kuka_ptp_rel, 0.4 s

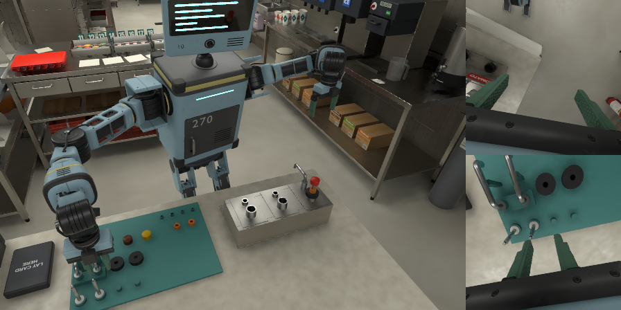R joints 104 67 -93 65 92 -90 11, 482 -587 140, 0 1 -100, 22 97 0, 36. L joints 133 75 -96 117 -71 108 -135, 341 383 296, 0 0 -100, 0 100 0, 110. Torso joints 502. Base. Camera 1089 -547 906, -67 44 -60, 54 84 2

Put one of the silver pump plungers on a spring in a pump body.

R: PTP_REL {A1 -1.60, A2 -0.61, A3 0.44, A4 -5.41, A5 0.05, A6 1.08, A7 -4.79}
